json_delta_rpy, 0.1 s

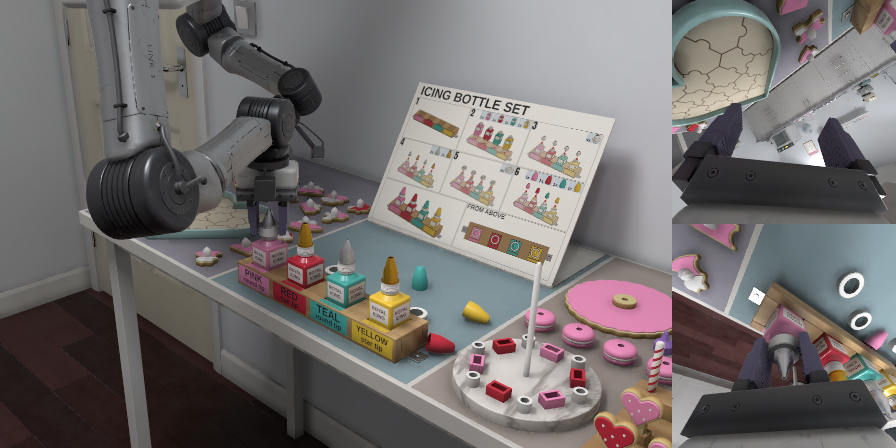R 186 -79 109, 0 0 -100, 100 4 0, 35. L 114 180 140, -50 -59 -64, 19 -79 59, 94. Base. Camera 363 -1196 570, -6 92 -38, 100 6 0

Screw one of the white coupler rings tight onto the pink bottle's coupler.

{"right": {"grip": 0.53}}
